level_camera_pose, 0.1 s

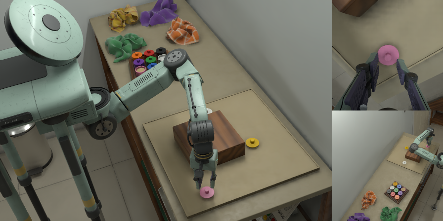R -2 1213 1000, -1 100 1, 96 1 -27, 33. Base. Camera 1290, -8 65 75, 99 12 0
R500803500499600501596501473033 B500500500

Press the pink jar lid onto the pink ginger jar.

R500804500500600500596500473033
